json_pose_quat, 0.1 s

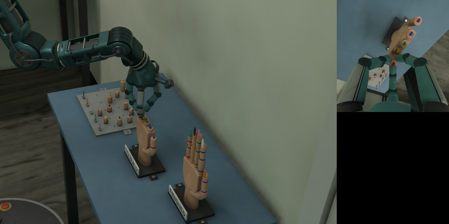R 531 90 181, 0 -4 -100, -75 -66 2, 15, tips 0 -15 151, 15 9 152, -14 8 151. Base. Camera 905 -1133 1088, -19 79 -58, 96 27 5
{"arm": {"position": [0.531, 0.090, 0.181], "rotation": [0.016, 0.910, -0.413, 0.008], "gripper": 0.015, "thumb": [0.000, -0.015, 0.151], "index": [0.015, 0.009, 0.152], "middle": [-0.014, 0.008, 0.151]}, "base": [0.000, 0.000, 0.000]}

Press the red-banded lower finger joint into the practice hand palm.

{"arm": {"position": [0.531, 0.091, 0.188], "rotation": [0.016, 0.914, -0.405, 0.008], "gripper": 0.016, "thumb": [0.000, -0.016, 0.150], "index": [0.016, 0.009, 0.151], "middle": [-0.015, 0.008, 0.150]}}
